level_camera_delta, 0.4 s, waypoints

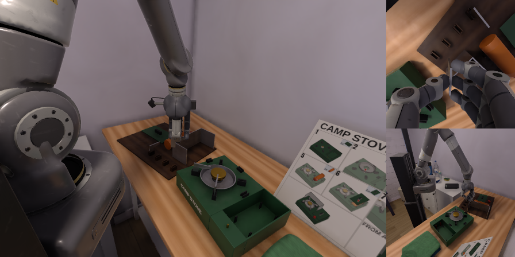R -38 362 632, 3 100 8, 5 -8 100, 0, tips 0 -12 175, 30 9 178, 0 10 177, -30 10 177. Base. Camera 508, 2 46 89, 100 -5 0

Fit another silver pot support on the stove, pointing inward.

R542489474500550499500t500512494i500493497m500495498r500494498 B500500500
